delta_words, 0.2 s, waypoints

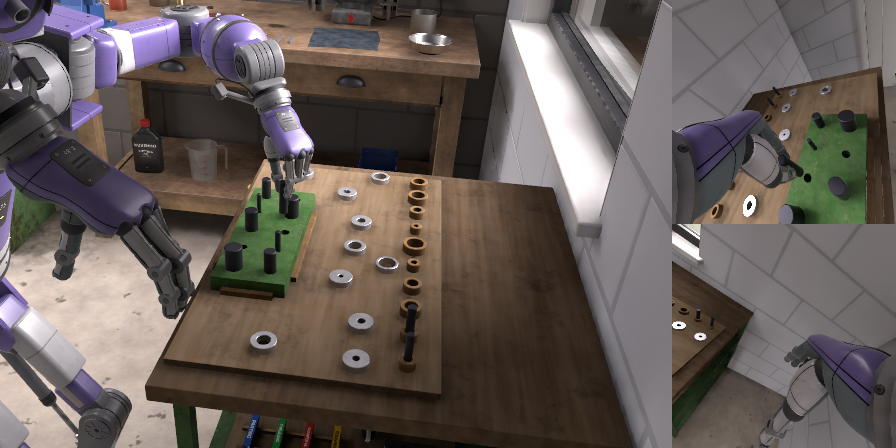R -178 365 498, 0 100 0, 97 0 -22, 96, tips 15 -12 123, 21 106 124, 4 106 125, -13 107 122. L -65 561 1049, 0 100 0, -60 0 80, 3, tips 16 -33 125, 17 -58 126, 6 -45 63, -10 -43 56. Base. Camera 690, 2 51 86, 100 -4 0

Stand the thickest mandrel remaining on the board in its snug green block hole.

R right 0 L right 2 down 22 close 3t502485495i502516494m500500500r500500500
